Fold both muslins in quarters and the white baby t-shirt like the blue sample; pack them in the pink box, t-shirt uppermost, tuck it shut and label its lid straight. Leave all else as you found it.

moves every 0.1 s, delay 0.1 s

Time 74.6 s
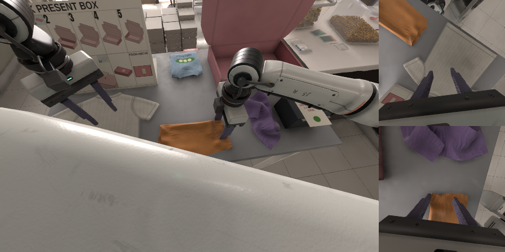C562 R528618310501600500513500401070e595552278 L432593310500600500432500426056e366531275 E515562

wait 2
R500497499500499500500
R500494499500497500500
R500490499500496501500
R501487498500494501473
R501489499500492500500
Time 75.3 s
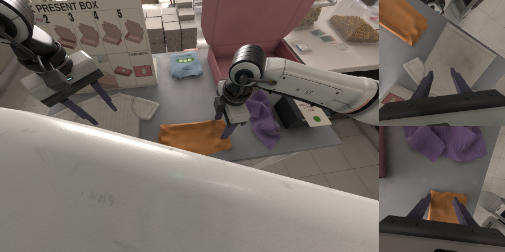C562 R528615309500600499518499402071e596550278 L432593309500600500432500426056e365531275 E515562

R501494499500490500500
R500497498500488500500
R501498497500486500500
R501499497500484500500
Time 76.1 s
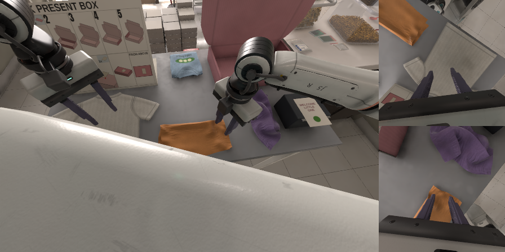C562 R528611307500600500557500418044e597547277 L432593310500600500432500426056e365531274 E515562

R500499498500484500500
R500499498500484500500
R501500498500483500500
R501500498500483500500
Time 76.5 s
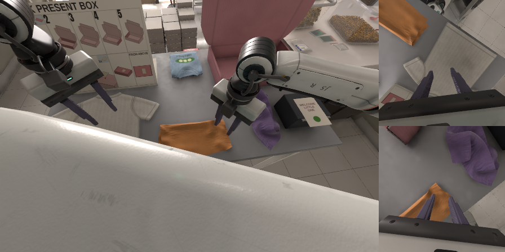C562 R529611306500600500576500435044e598546277 L432593309500600500432500426056e366531275 E515562

R501499498500483500500
R501499498500483500500
R501500498500483500500
R500500499500483500500
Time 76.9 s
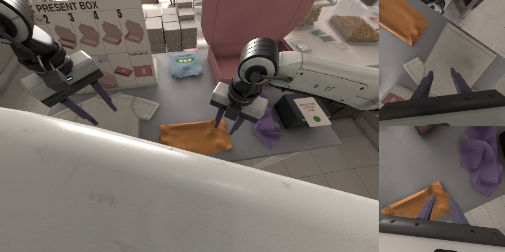C562 R529611305500600500590500457044e599545277 L432593310500600500432500426056e365531275 E515562

R500499499500484500500
R500499499500484500500
R501500499500483500500
R501500500500484500500
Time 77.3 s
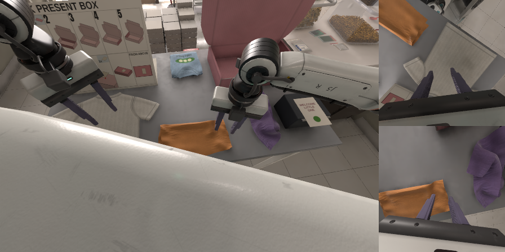C562 R529610305500600500598500482044e599545277 L432593310500600500432500426056e365531275 E515562

R500500500500485500500
R500500500500487500500
R500500499500489500500
R500500499500492500500
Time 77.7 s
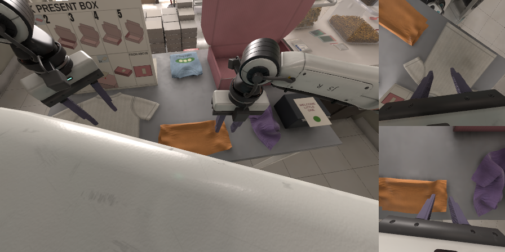C562 R529610305500600500600500504044e599544277 L432593309500600500432500426056e365531275 E515562

R500500500500494500500
R500500500500496500500
R500500500500497500500
hold
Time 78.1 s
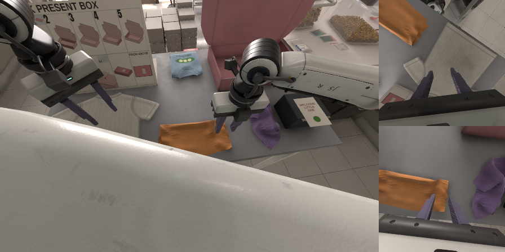C562 R529610305500600500599500512044e599544277 L432593309500600500432500426056e365531275 E515562

hold
R500501500500500500503 L496499501500499500490
R500503500 L490497501499498500500
R500506499499501501500 L482495501499497500500
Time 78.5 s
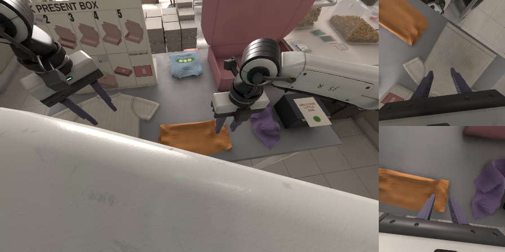C562 R529611305500600500599500514044e599544277 L430593310500600500433500426056e365533273 E515562

R500508499 L474494500500496500500
R500508499500500501500 L471493500500495500500
R500507499500500501500 L470493500500495500500
R500507499 L471493500500495500500
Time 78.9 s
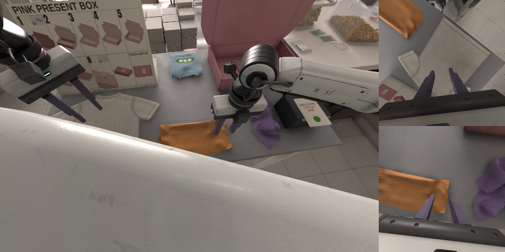C562 R529614304498600499599502513047e600546276 L419590310501600499438500422046e362541262 E515562

R500506500 L471493499500495501500
R500506500 L471493498500495501500e498505481
R500506500 L472494498500495501500e498500481
R500504500 L479495498e499499487
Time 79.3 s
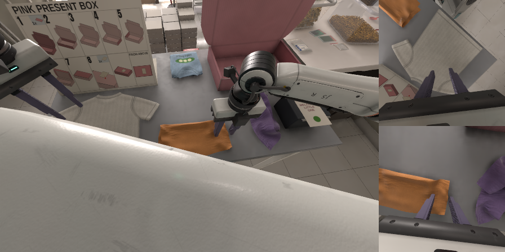C562 R529617304498600499599502513047e600548275 L406587310501600500444500417046e361544253 E515562

L487497499500498500500e500499493
R500501500 L494499500
hold
hold
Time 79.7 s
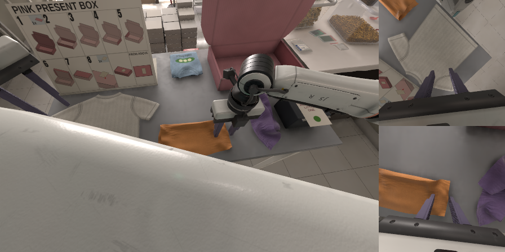C562 R529617304498600499599502513047e600548275 L401586309501600500447500416046e361544251 E515562

hold
hold
hold
R500501500
R500502500
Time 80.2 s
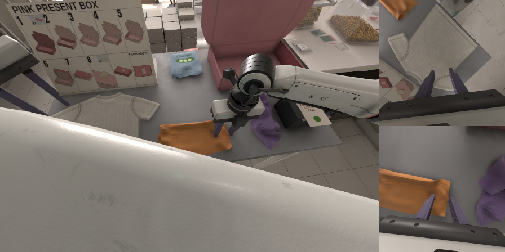C562 R529618304498600499599502513047e600548275 L401586309501600500446500416046e361544251 E515562

R500503500
R500503500
hold
R500504500 L500500500
hold
R500503500
hold
R500503500500500500496
hold
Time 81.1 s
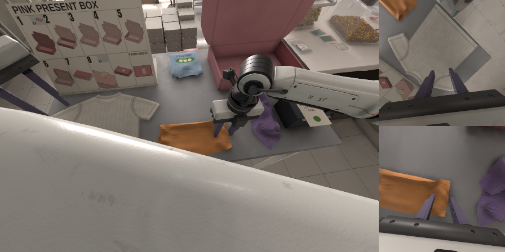C562 R529618304498600499599502513046e600548275 L401586309501600500446500416046e361544251 E515562

R499503500500500501493
R498503500
R498503499500500500495
R497503499
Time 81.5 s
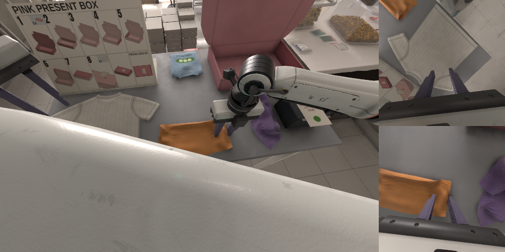C562 R529618304497600500599503513034e600548275 L401586309501600500446500416046e361544251 E515562

R497503499500500500497
R497504499
R498503499499500501496
R498504499
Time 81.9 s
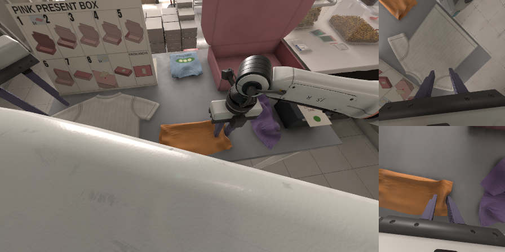C562 R527618304496600500599504513027e599549276 L401586309501600500446500416046e361544251 E515562

R498504499500501500496
R497504499
R497504499499500501497
R498504499
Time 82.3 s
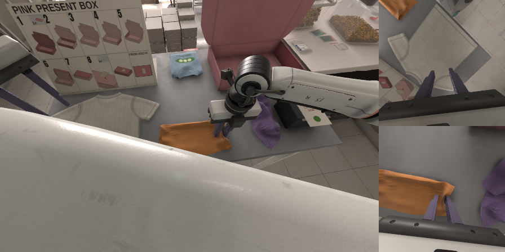C562 R527618304496600499599504512021e599549276 L401586309501600500446500416046e361544251 E515562

R498504499500500501496
R497504499500500501500
R497504499499500501496
R496504499499500502500
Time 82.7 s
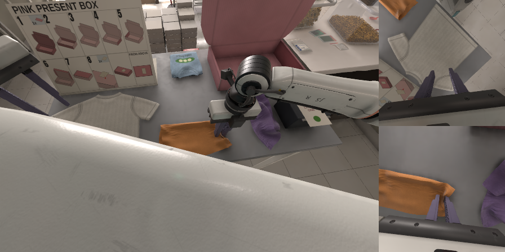C562 R526618304495600499599506513013e599549276 L401586309501600500446500416046e361544251 E515562

R497504499
hold
R497504498500500501493
R497504498500500501493
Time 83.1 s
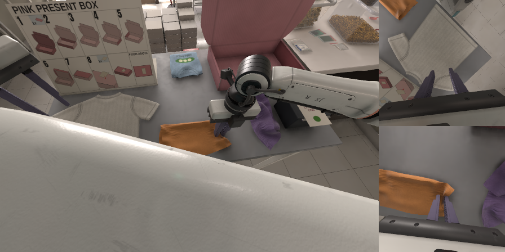C562 R525618304493600499599507513004e599549276 L401586309501600500446500416046e361544251 E515562

R500505499499500501500
hold
R500504499
hold
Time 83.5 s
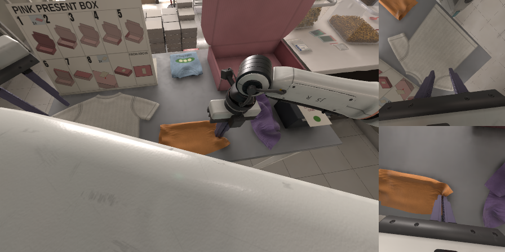C562 R525618304493600499599508513004e599549276 L401586309501600500446500416046e361544251 E515562

hold
hold
hold
R500503499
hold
R500504499
hold
hold
hold
hold
R500503499
hold
R500504499
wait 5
R500503499
hold
R500504499
hold
hold
hold
hold
R500503499
hold
R500504499
hold
hold
hold
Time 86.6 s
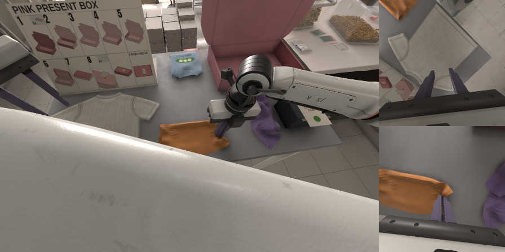C562 R525618304493600499599508513004e599549276 L401586309501600500446500416046e361544251 E515562

hold
hold
R500503499
hold
R500504499
hold
hold
hold
hold
hold
R500503499
hold
R500504499
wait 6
R499498500
R498495499500500499500
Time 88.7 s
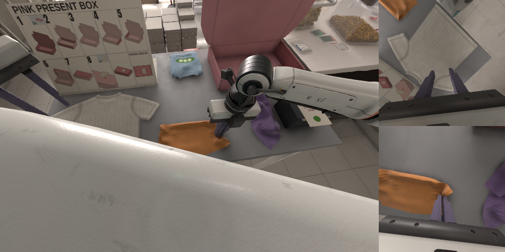C562 R525617304493600499599508513004e599549276 L401586309501600500446500416046e361544251 E515562

R496491499501500498495
R494487499501500497500
R492484499500500496500
R490483498500500495500
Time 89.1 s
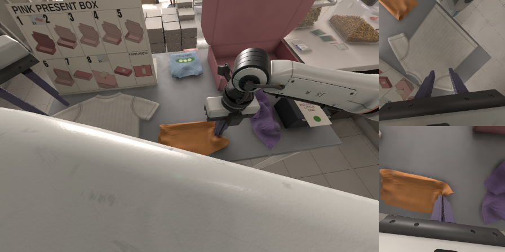C562 R522612303497600500599503513002e595546279 L401585309501600500446500416046e361544251 E515562

R488484498501500495500
R487486498501500494500
R486486498500500493500
R485487498501500493500
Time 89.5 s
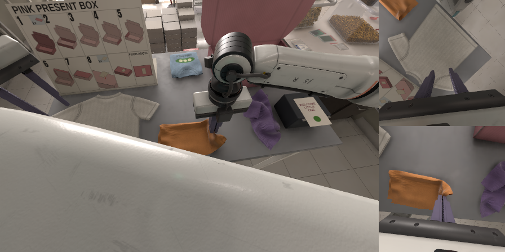C562 R517605302506600500599494513002e585541285 L401585309501600500446500416046e361544251 E515562

R483488498501500493500
R482490497501500493500e469483511
R483491498501500494500e471478509
R485493498501500495500e475482506 Le500497500
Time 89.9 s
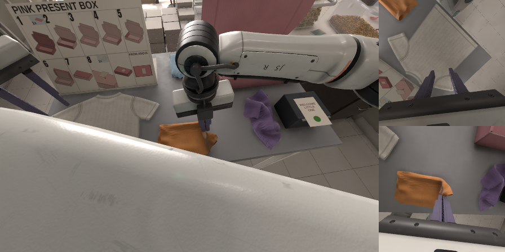C562 R509601301517599502598483512002e572534290 L401586309501600500446500416046e361544251 E515562

R489496499501500497500e482487503
R493498499500499498500e487492502
Re494495501 Le501500501
R500500500500500500500
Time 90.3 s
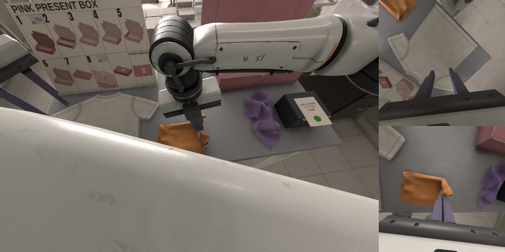C562 R506600301521598502597479513002e566530291 L401586309501600500446500416046e361544251 E515562

hold
hold
R500500500
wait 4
R501500500 B500500501
L499500499 B500500503
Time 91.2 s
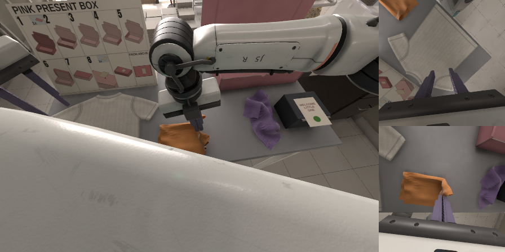C562 R506599301520598502597480513002e567529291 L401586309501600500446500416046e361544251 E515562

R501500500500501499500 L498500498 B500500505
R502500499 L498500498500499500500 B500500506
R503500499500501500500 L498500498 B500500508
R504500500 L497500497 B500500510
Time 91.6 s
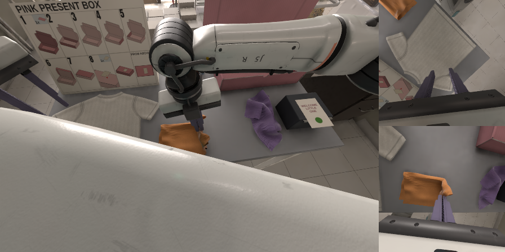C562 R507599301521598502597479512002e567529291 L401586309501600500447500415046e361545250 E515562

R504500500500502500500 L497500497500499500500 B500500512
R505500499 L497500497 B500500514
R507500498500502500500 L498500497500499501500 B500500515
R508500498500503500500 L498500498 B500500516
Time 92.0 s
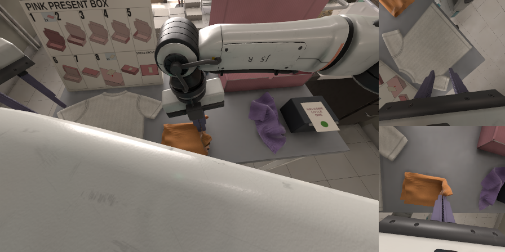C562 R509599301521598502597479510002e569529291 L399586307501600500448500415046e361546248 E515562

R508500498500503500500 L498500498 B500500518
R509500498500503499500 L498500498500499500500 B500500519
R510500498500504499500 L498500498 B500500520
R511500498500504500500 L498500498 B500500521
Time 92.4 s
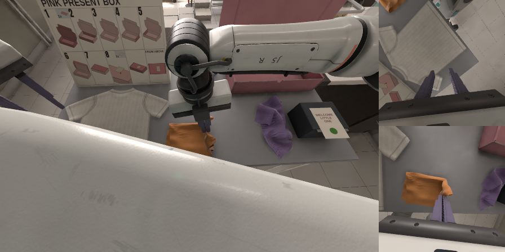C562 R513599300521598501598479505002e573529290 L399586307500600500449500414046e361546246 E515562

R511500497500504500500 L498500498 B500500522
R511500496500504500500 B500500523
R512500496500504500500 L499500499500499500500 B500500523
R513500496499504500500 B500500523
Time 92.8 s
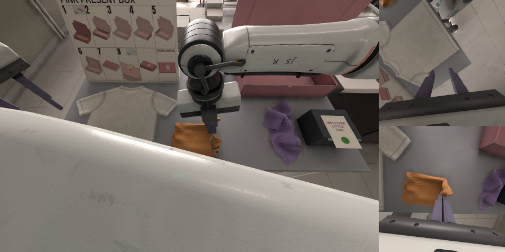C562 R518599298521598500598479498002e578529289 L398586306500600500449500414046e361547245 E515562

R513500496499505499500 B500500524
R513500496500505499500 B500500524
R513500496500505500500 B500500524
R513500495500505500500 B500500523
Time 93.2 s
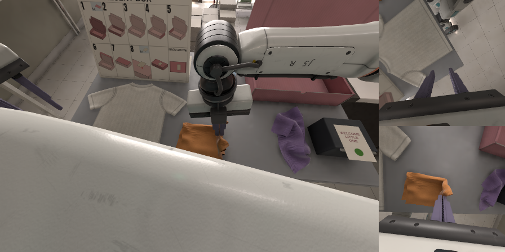C562 R523599296521598498597479491002e584529287 L398586306500600500450500413046e361547245 E515562

R512500494500504500500 B500500523
R512500494500504500500 B500500522
R512500495500505500500 B500500521
R512500495500505499500 L501500501 B500500521
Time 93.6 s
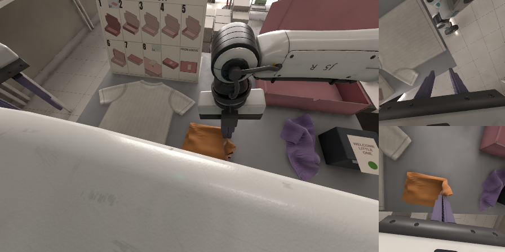C562 R529599294520598497597480485002e589530284 L398586306500600500450500413046e361547245 E515562

R511500495500504499500 B500500520
R510500494500504500500 L501501501499501500500 B500500519
R510500494500504500500 L502500502 B500500517
R510500495499503500500 L502500502500501500500 B500500516
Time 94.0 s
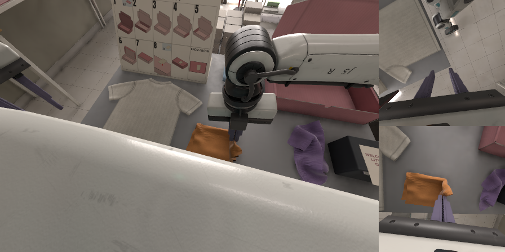C562 R534599291520598495595479478002e594530281 L398586306500600499449499414046e361546247 E515562

R509500495499504500500 L502500502 B500500514
R508500495500503500500 L502500502 B500500513
R507500496500503499500 L502500502500501500500 B500500511
R506500496500503499500 L502500502 B500500509
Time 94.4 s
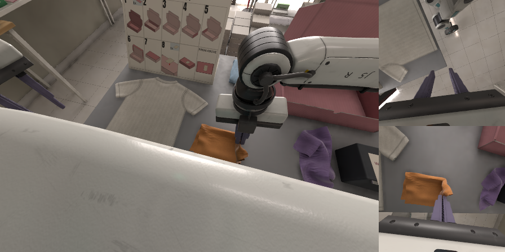C562 R537599289520598494594479473002e597530279 L399586307500600499449500414046e361545248 E515562

R506500496500502500500 L502500503 B500500507
R505500497500502500500 L503500503 B500500506
R503500498 L503500502500501500500 B500500504
R503500498500501500500 L502500502
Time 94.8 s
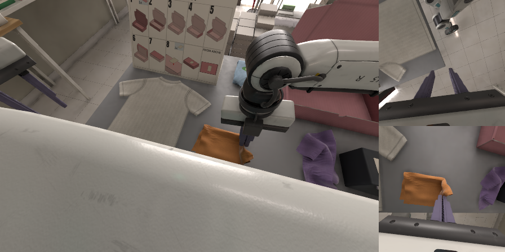C562 R540599288520598493593479470002e600530277 L400586308500600499448500415046e361544250 E515562

R503500498 L502500503500501500500
R502500499500501500500 L502500503
hold
L501500501
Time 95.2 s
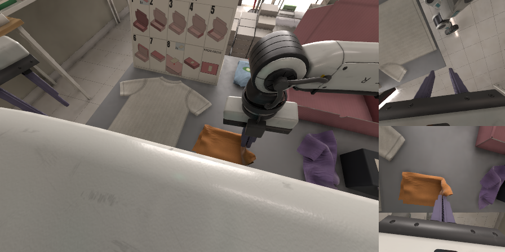C562 R541599287520598493593479469002e601530276 L401586309500600499447500415046e361544251 E515562

L501500500
hold
hold
hold
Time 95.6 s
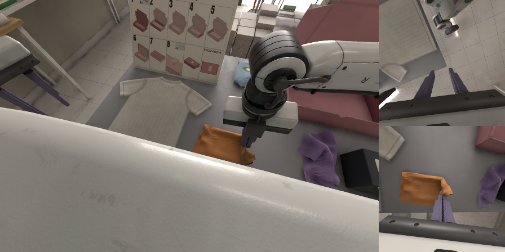C562 R541599287520598493593479469002e601530276 L401586309500600499447500415046e361544251 E515562

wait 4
R498500501500500499500
R496500502
R492500503499500497500
R488499504498500496500e479492513
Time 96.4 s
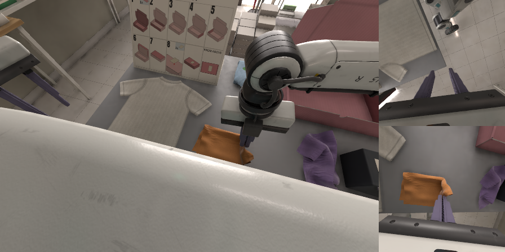C562 R539599288522597492592477469002e597530279 L401586309500600499447500415046e361544252 E515562

R484499506498499494500e471485516
R482500507498499494500e466486516
R481501507499500493500e463488515
R482502506498500493500e461488513
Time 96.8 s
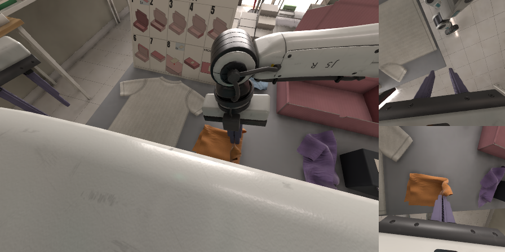C562 R531599291532594490590467470002e583524286 L401586309500600499447499415046e361544251 E515562

R483506505497500492500e462492511
R483510505498500491500e459498510
R484513505498500491500e457499508
R485514505498500492500e462502505
